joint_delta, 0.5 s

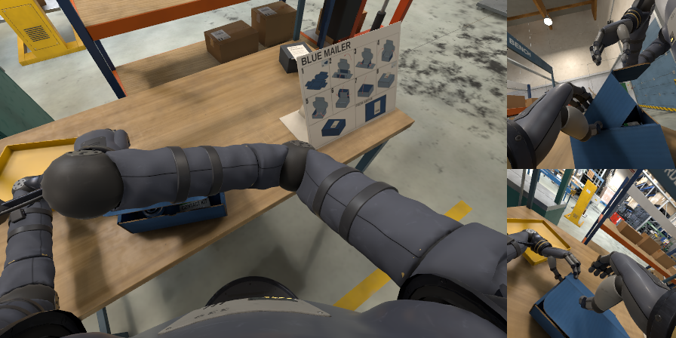R joints 61 -18 -76 104 12 -102 69, 377 250 1062, 22 17 -96, 88 40 27, 53, tips 15 13 124, 21 81 125, 4 81 125, -12 82 121, -27 84 110. L joints 13 31 14 64 124 -105 -71, 439 311 934, -6 -90 -43, -35 42 -84, 40, tips 17 -23 123, 21 -81 125, 4 -77 125, -12 -73 122, -28 -74 109. Torso joints 730. Base. Head -5 57. Camera 119 -6 1428, 54 -5 -84, -9 -100 0

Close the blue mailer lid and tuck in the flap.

R545510428515535515543501t500500500i500500500m500500500r500500500 L500498497493497498496505t498507501i500504500m500500500r500500500l500500500 B500500500
